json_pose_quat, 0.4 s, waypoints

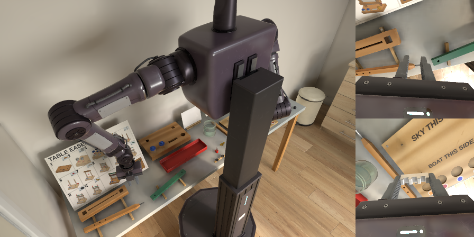R 217 -330 871, 1 0 -100, -48 -88 0, 59. L 188 402 875, 0 0 -100, -38 -92 0, 24. Base. Camera -461 527 1797, 64 -40 -66, -58 -81 -7
{"right": {"position": [0.217, -0.330, 0.871], "rotation": [0.001, 0.969, -0.247, 0.003], "gripper": 0.059}, "left": {"position": [0.188, 0.402, 0.875], "rotation": [0.000, -0.981, 0.194, 0.000], "gripper": 0.024}, "base": [0.000, 0.000, 0.000]}

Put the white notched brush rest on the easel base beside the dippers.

{"right": {"position": [0.219, -0.331, 0.871], "rotation": [0.000, 0.969, -0.247, 0.002], "gripper": 0.049}, "left": {"position": [0.188, 0.400, 0.876], "rotation": [0.003, -0.981, 0.194, -0.002]}, "base": [0.001, 0.061, 0.001]}
